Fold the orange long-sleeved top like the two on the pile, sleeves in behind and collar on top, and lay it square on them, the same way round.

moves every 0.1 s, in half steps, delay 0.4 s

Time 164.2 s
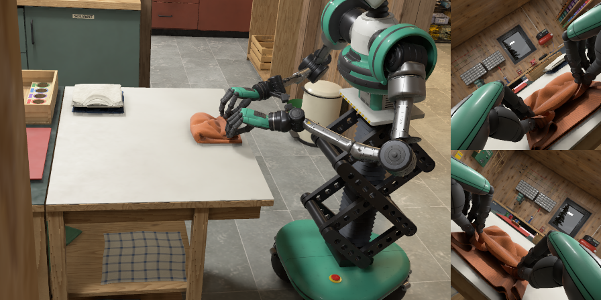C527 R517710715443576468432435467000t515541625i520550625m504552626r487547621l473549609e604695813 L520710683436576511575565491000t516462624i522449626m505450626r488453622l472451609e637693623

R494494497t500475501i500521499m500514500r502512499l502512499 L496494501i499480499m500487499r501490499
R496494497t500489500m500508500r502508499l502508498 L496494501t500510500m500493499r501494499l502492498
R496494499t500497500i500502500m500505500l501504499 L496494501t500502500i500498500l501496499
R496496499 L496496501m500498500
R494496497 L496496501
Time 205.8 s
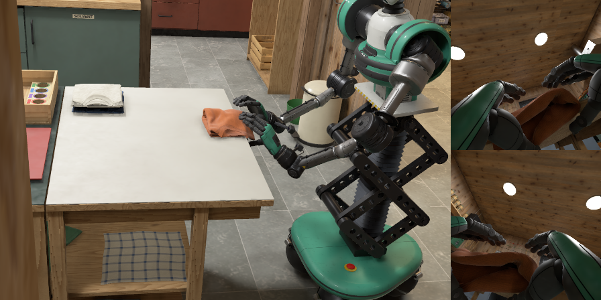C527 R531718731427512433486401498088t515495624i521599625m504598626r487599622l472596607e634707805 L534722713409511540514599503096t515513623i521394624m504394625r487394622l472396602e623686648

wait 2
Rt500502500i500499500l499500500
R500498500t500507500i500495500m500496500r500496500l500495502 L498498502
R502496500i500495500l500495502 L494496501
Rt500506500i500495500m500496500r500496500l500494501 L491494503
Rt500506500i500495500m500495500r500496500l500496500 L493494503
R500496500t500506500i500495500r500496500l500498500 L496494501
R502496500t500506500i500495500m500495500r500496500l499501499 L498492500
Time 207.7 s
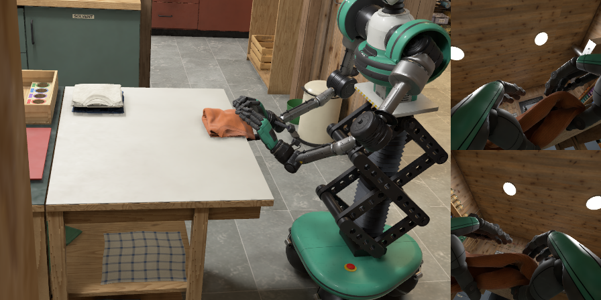C527 R531717730427512433486401498051t515514624i521580625m504582626r488584622l473588609e634707805 L531717713409512540514599503096t515513623i521394624m504394625r487394622l472396602e622685647

R502496500t500503500i500495500m500494500r500494500 L507488497
Rt500503500i500495500m500494500r500494500 L506488499
R502498500t500503500i500495500m500494499r500494500 L504488499
Rt500503500i500495500m500494499r500494500 L502488500
R502496500t500503500i500495500m500494500r500494500 L500486500
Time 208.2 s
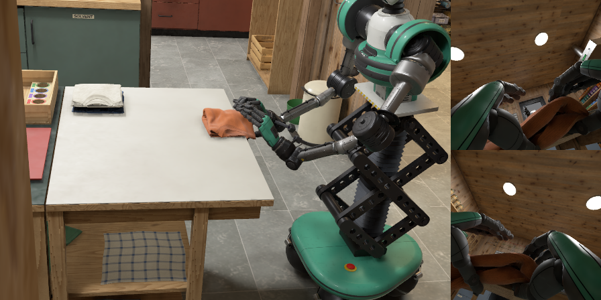C527 R531716730427512433486401498038t515519624i521572625m504573626r488576622l472590609e634707805 L532714713409512540514599502096t515513623i521394624m504394625r487394622l472396602e623684644

Rt500504500i500495500r500494500 L500486500
Ri500494500m500495500r500494500 L502486498
R500498500t500504500i500494500m500494500r500494500 L502486498e497490493
Rt500504500i500494500m500494500r500494500 L500486500e495490493
R502498500t500505500i500493500m500494500r500494500 L498488500
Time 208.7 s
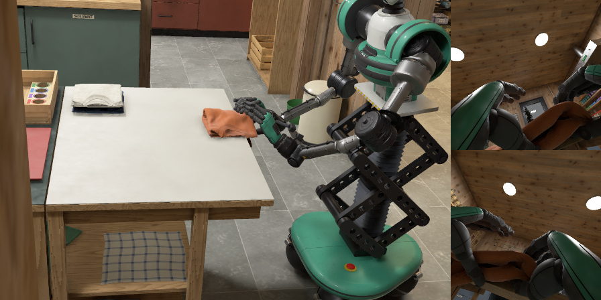C527 R531716730427512433486401498026t515522624i521565626m504564625r488566622l472590609e635707805 L533711713409512540514599502096t515513623i521394624m504394625r487394622l472396602e624683642

R502498500t500505500i500493499m500494499r500494499 L500492500
Rt500506500i500492499m500493499r500494499 L500488500
R502498500t500507499i500492498m500493499r500494500 L502488500
R502498500t500503499i500492498m500493499r500495500 L500490500
Rt500510498m500497498r500495500 L500490500
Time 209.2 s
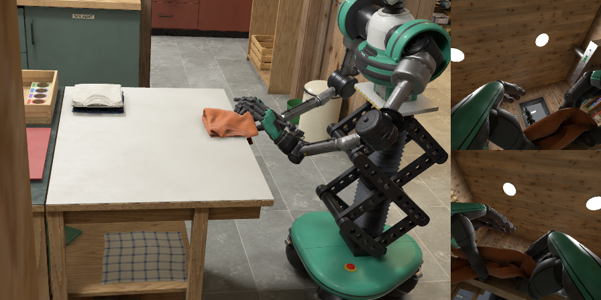C527 R532716730427512433486401498015t515526625i521557626m504557626r488557622l472590609e635707805 L533708713409512540514599502096t515513623i521394624m504394625r487394622l472396602e624681641

R500496500t502523493i499487495m500494496l500499500 L498492500
Rt503535487i498482492m501492494 L498492500
Rt504537485i497480491m501490495l500498501 L498492500
Rm501490495l500497501
Rl501498501
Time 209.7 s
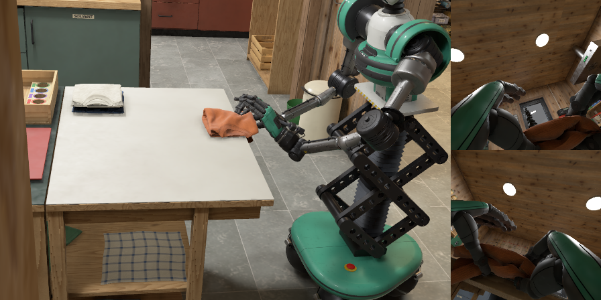C527 R532715730427512433486401498010t515526625i521552626m504551627r487549622l472590609e635707806 L533706713409512540514599503096t515513623i521394624m504394625r487394622l472396602e624680639

Rt503536485i496479490m500488494
Rl500501500
Rl500501500
Rt503536484m501488494
hold
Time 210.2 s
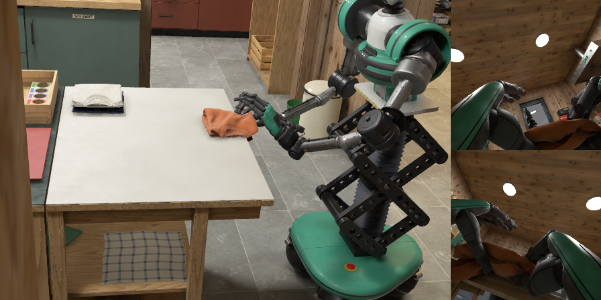C527 R532715730427512433486401498007t516530625i523551626m505552626r487548623l472587610e635707806 L533704713409512540514599502096t515513623i521394624m504394625r487394622l472396602e624680639

hold
hold
hold
hold
hold
Ri496478490
hold
hold
Rt504537484
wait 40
L508506501499500504500t500492501i500508501m500504500r500503500l500502501
L514514502499500506500t500486501i500513501m500509500r500509500l500506503
L516520501499500508500t500486501i500513501m500512500r500511499l500508504
L514520501498500510500t500494500i500506500m500511500r500510499
L514522501498500510500t500496500i500503500m500505500r500504500l501505502
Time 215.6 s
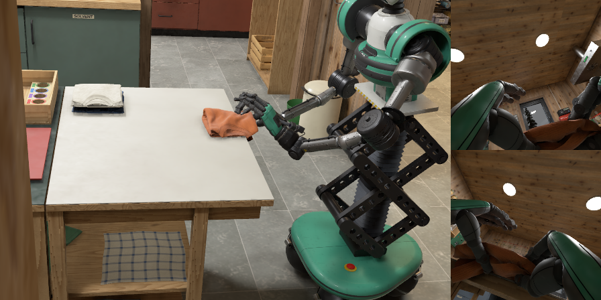C527 R532715730427512433486401498006t515530625i522551626m503551626r487548623l472588610e635707806 L533704713409511540513599502096t515512623i521395624m504394625r487394622l472396602e624680639

L514524501498500512500t500496500m499500500r500506500l501506503
L513526498498500512500t500499500m500502500r500502500l500503501
L513530498498500514500m500502500
L511532494498500514500
L512534492497500516500
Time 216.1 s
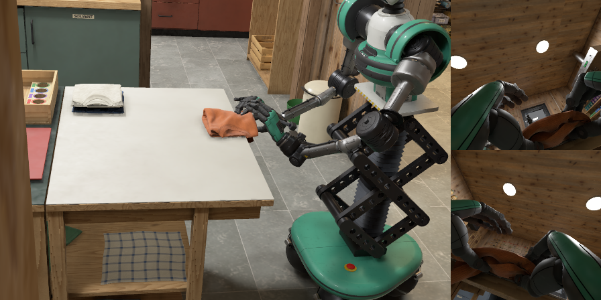C527 R532715730427512433486401498006t515530625i522551626m503551626r487548623l472588610e635707806 L536709713408505540506600501075t515498624i521409625m504408625r487407621l472405607e625683642

L510530490498500514500
L508526489498500514500
L506520489498500512500
L502516486498500510500
L499512482498500510500
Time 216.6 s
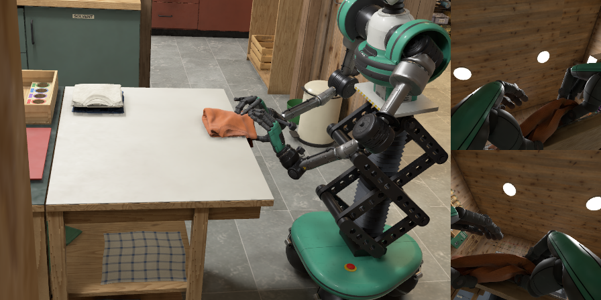C527 R532715730427512433486401498006t515530625i522551626m503551626r487548623l472588610e635707806 L539716712408495540494600499072t515497624i521410625m504410625r487409621l472408608e624688648

L497510481498500510500
L495506483499500508500
L494504487
L492502488500498502500
L489500492
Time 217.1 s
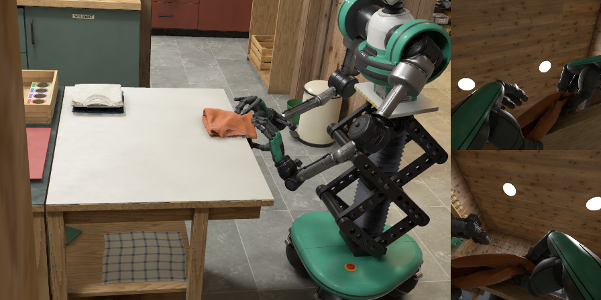C527 R532715730427512433486401498006t515530625i522551626m503551626r487548623l472588610e635707806 L541721708410486540483599497072t515497624i521410625m504410625r487409621l472408608e623691655

L487498494
L487498494
L487498496
L486498498
L490498498
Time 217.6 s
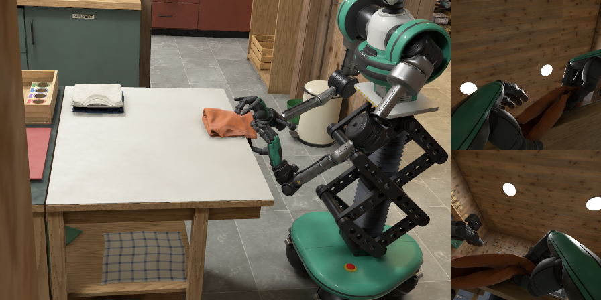C527 R532715730427512433486401498006t515530625i522551626m503551626r487548623l472588610e635707806 L539722705410482540479598496072t515497624i521410625m504410625r487409621l472408608e622692658

hold
L500500500
hold
hold
hold
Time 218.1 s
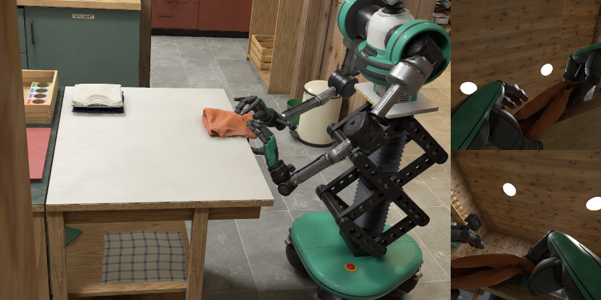C527 R532715730427512433486401498006t515530625i522551626m503551626r487548623l472588610e635707806 L536722704410482540479598496072t515497624i521410625m504410625r487409621l472408608e621692660

L502498498t500494500i500506500m500505500r500505500l500509501e495494495
L506496499
L506494499t500494500i500505500m500505500r500505500l500507501
L506494499t500495500i500505500m500505500r500505500l500506500
L509492497t500495500i500505500m500505500r500505500l500506500
L511492498t500496500i500505500m500505500r500505500l500505500
L508492499500500498500t500496500i500505500m500505500r500505500l500506500
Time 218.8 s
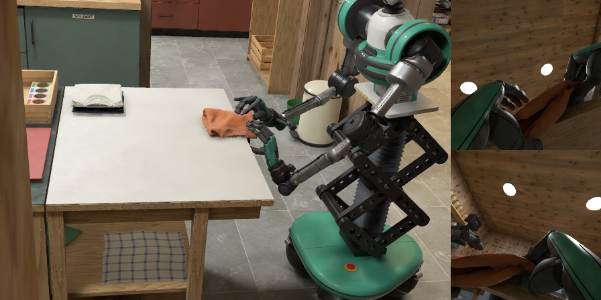C527 R532715730427512433486401498006t515530625i522551626m503551626r487548623l472588610e635707806 L536722703410483540480598496064t515493624i521414625m504413625r487413621l472416609e620691659

L506492499501500496500t500496500i500505500m500505500r500505500l500506500
L502492498t500496500i500505500m500505500r500505500l500505500
L500490498501500496500t500496500i500505500m500505500r500505500l500505500
L498490498501502496500t500496500i500505500m500505500r500505500l500505500
L500490498501502496500t500496500i500505500m500505500r500505500l500505500
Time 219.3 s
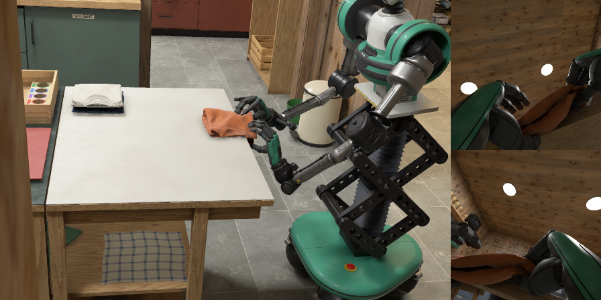C527 R532715730427512433486401498006t515530625i522551626m503551626r487548623l472588610e635707806 L538720703410483540480598496050t515486624i521422625m504421625r487420621l472424609e621690655

L500490498501500494500t500496500i500505500m500505500r500505500l501505500
L498490500501500494500t500496500i500505500m500505500r500505500l501505500
L498490498501500494500t500496500i500505500m500505500r500505500l500505500
L498490498501500492500t500496500i500505500m500505500r500505500l500505500
L498490498502500490500t500495500i500505500m500505500r500505500l500505500
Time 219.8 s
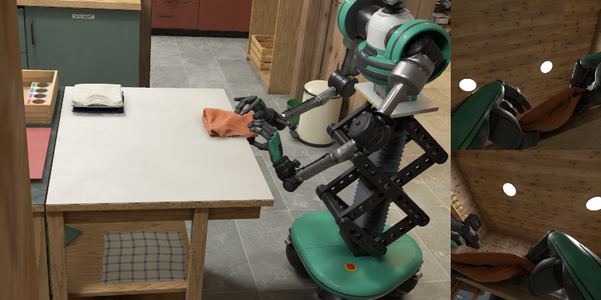C527 R532715730427512433486401498006t515530625i522551626m503551626r487548623l472588610e635707806 L538718703410486540484599497036t515480624i521430625m504429625r488428621l472433609e622688651

L496492499502500490500t499495500i500505500m500505500r500505500l500505500
L496494499502500490500t499495500i500505500m500505500r500505500l500505500
L496496497502500490500t500495500i500505500m500505500r500505500l500505500
L498496500501500492500t500495500i500505500m500505500r500505500l500505500
L498498500501500492500t500495500i500506500m500505500r500505500l500505500
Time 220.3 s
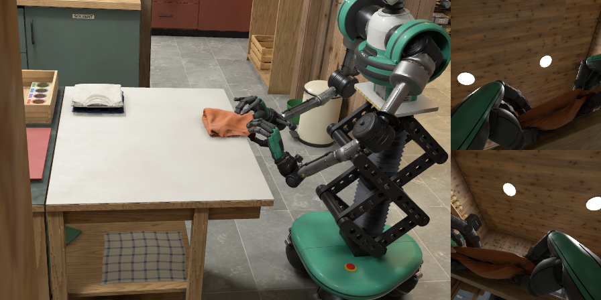C527 R532715730427512433486401498006t515530625i522551626m503551626r487548623l472588610e635707806 L538715702409492540490600498022t516474624i521438625m504437625r488436621l472441609e624686646

L498498500501500492500t500494500i500506500m500505500r500505500
L498498500501500492500t500494500i500507499m500506500r500505500
L500498500501500492500t500492499i500507498m500506499r500505500
L500498500501500492500t500496499m500507499r500505500
L500498500501500494500t501482494i499510496m500505497r500504500
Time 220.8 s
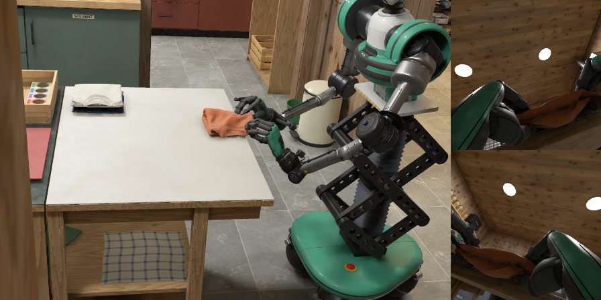C527 R532715730427512433486401498006t515530625i522551626m503551626r487548623l472588610e635707806 L537715702408499540499600500008t515468625i521445626m504445626r487444622l472449609e625684643

L498498500501500494500t503470488i498516493m501507495
Lt504461483i497520491m501509494
L500498498501500496500
Lt505463483i502522490
L500498500
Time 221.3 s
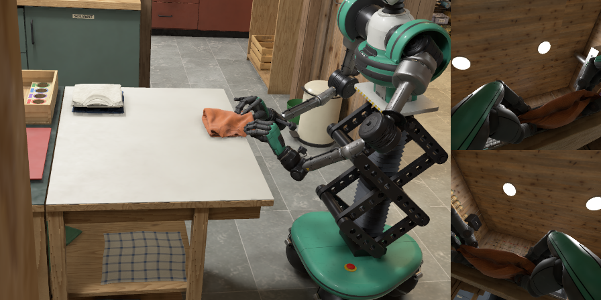C527 R532715730427512433486401498006t515530625i522551626m503551626r487548623l472588610e635707806 L537715702408504540505600501004t515468626i522449626m504450627r487452622l472451609e627683640

hold
hold
hold
R500492500 L500492500
R500484500500500502500 L500484500500500498500e498488489
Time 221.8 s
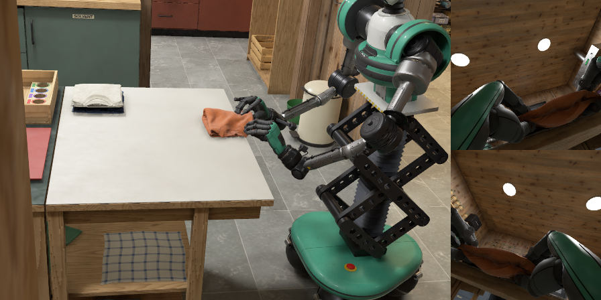C527 R532715730427512433486401498006t515530625i522551626m503551626r487548623l472588610e635707806 L537715702409507540508600502002t515465625i520449626m504449626r487453622l472451609e627682639

R500476500499500504500 L498476498
R498470500499500504500 L496470497500500498500
R496466499 L496464497500500498500
R496464499500500502500 L494462499500500498500
R494462499 L492462499500500498500
R492462499 L490462498
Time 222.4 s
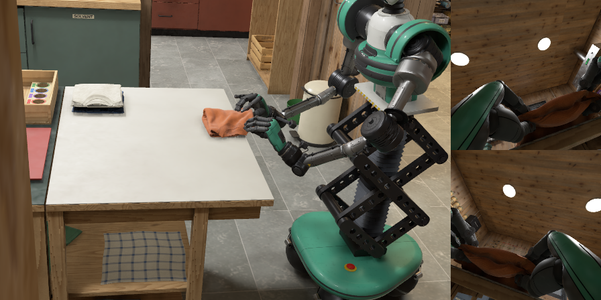C527 R532711730427510433488401498006t515530625i522551626m503551626r487548622l472588610e635707806 L536711702409508540509600502002t515465625i520449626m504449626r487453622l472451609e627680637

R488462498 L489464496500500498500
R488464498500500498500 L488464498
R486464498 L488464498e494480487
R486464498 L486464498
R484466499500500498500 L484466497500500498500
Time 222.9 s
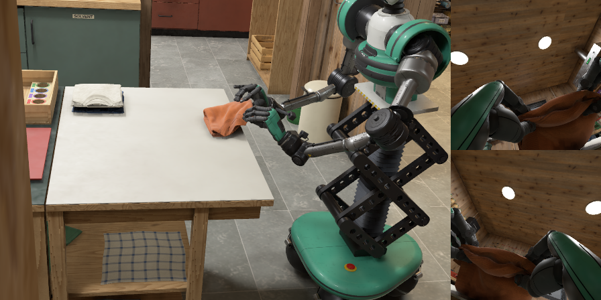C527 R530702730427510433489401498006t516530625i522551626m502551626r487547622l472588610e635706808 L534702701409509540511599502002t515465625i520449626m504449626r487453622l472451609e628676633

R482466499 L482466497
R482468499 L482468497500500498500
R482466497 L482468497
R482466497500500498500 L480466496
R482468497 L482466497
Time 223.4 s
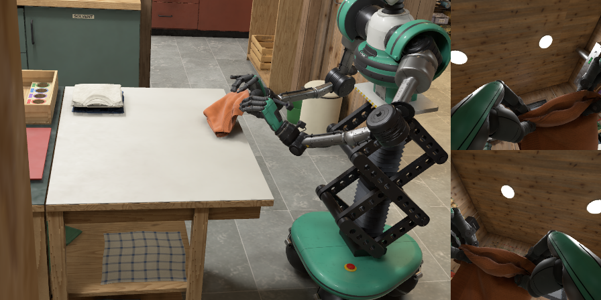C527 R526693729427511432487401498006t516530625i522551626m503551626r487547622l472588610e633706808 L531693701409510540512599502002t515465625i520449626m504449626r487453622l472451609e627672630

R484466497 L484466497500500498500
R484466497 L484464497
R486464499 L486464498
R486464499 L486466498e493482495
R488466498 L488466498
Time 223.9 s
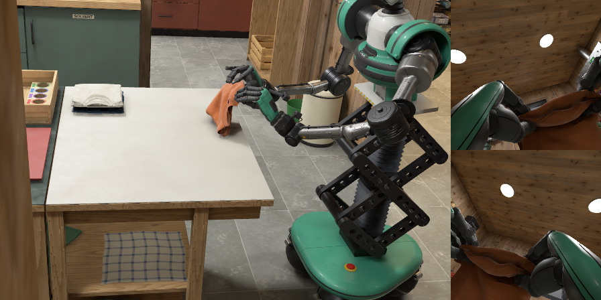C527 R521685728427512432486401497006t516530625i522551626m503551626r487547622l472588610e628706809 L526684700409511540513599502002t515465625i520449626m504449626r487453622l472451609e627669629

R488466498 L488466498
R490472498 L490472498
R494474499 L492474499
R496480499 L496480499
R496484501 L496484499
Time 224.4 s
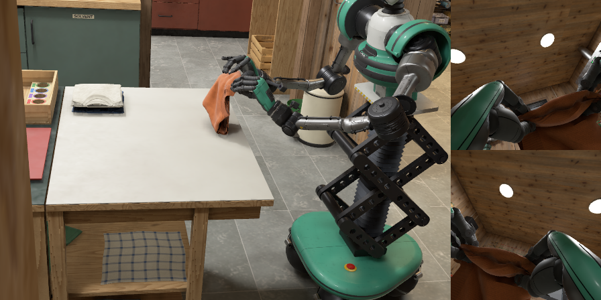C527 R517676728427512432486401498006t516530625i522551626m503551626r487547622l472588610e623705808 L522676699409512540514599503002t515465625i520449626m504449626r487453622l472451609e626665627

hold
R500496500
hold
hold
L502498500
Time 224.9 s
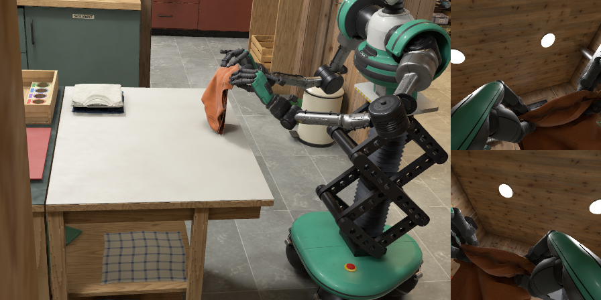C527 R516670728427512432486401497006t516530625i522551626m503551626r487547622l472588610e621704808 L520670699409512540514599503002t515465625i520449626m504449626r487453622l472451609e625663626

hold
hold
hold
hold
hold
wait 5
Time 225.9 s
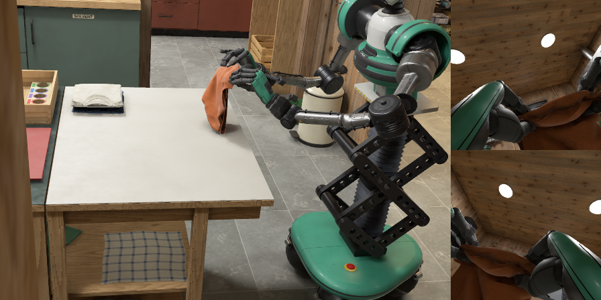C527 R516670728427512433486401498006t516530625i522551626m503551626r487547622l472588610e620704808 L521670699409512540514599503002t515465625i520449626m504449626r487453622l472451609e625663626

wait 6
B501499500
B504497500
B509493500
B515489500
B520485500
B525481500
B530478500
B534475500
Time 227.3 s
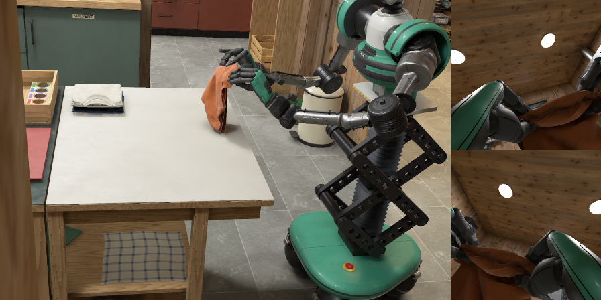C527 R514670728427512433486401497006t516530625i522551626m503551626r487547622l472588610e619704809 L519670700409511540513599503002t515465625i520449626m504449626r487453622l472451609e623663627

B537473500
B539471500
B542469500
B543468500
B544468500
